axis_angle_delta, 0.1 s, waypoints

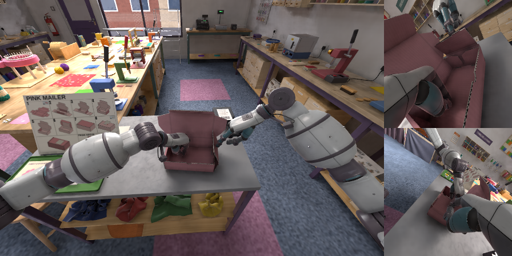R 627 -195 124, 0 5 -100, 6 100 5, 0, tips 45 95 117, 40 137 150, 7 50 81. L 651 50 23, 13 -6 -99, -61 78 -13, 0, tips 19 -53 151, 25 -65 155, 9 -56 79. Base. Head 0 42. Camera 191 0 605, 75 0 -67, 0 -100 0

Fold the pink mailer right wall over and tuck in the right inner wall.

right position: 0.4 0.0 -0.3; rotation: -0.38 0.90 -0.22 0.3; thumb: 0.0 0.0 0.0; index: 0.0 -0.1 0.0; middle: 0.0 0.0 0.0
left position: 0.3 0.0 -2.5; rotation: 0.45 0.62 0.64 0.2; thumb: 0.7 -2.8 -1.3; index: 0.6 3.3 -1.6; middle: 0.0 0.0 0.0
base: 0.0 0.0 0.0
head: -1.0 -0.2
